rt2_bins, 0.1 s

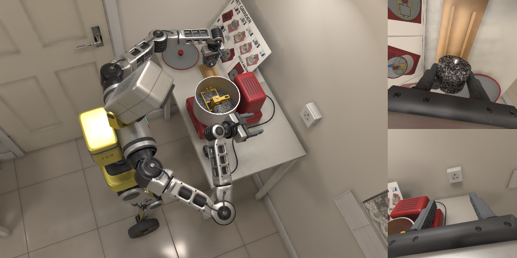R 521 -173 332, 94 3 -34, 3 -100 0, 70. L 590 353 90, 0 10 -99, -100 4 0, 59. Base. Camera -37 -620 1491, 24 39 -89, 92 -39 7

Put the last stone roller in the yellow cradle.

0 128 128 128 128 128 128 93 124 120 145 128 128 128 142 128 128 128
